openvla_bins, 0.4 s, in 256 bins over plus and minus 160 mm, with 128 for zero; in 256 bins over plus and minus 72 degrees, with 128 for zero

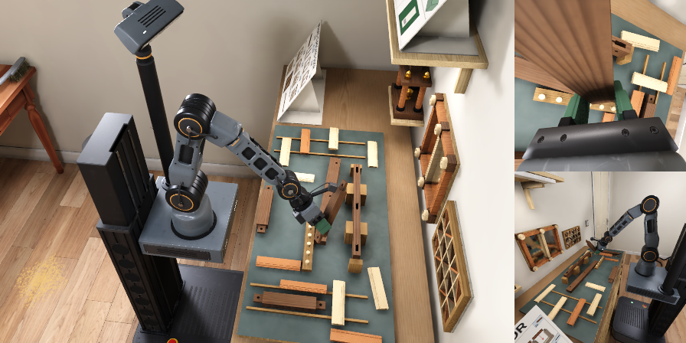R 202 166 1478, 60 67 44, 23 38 -90, 40. Base. Camera 1322, -3 -70 -72

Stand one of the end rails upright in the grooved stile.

188 141 96 162 173 117 83 128 128 128
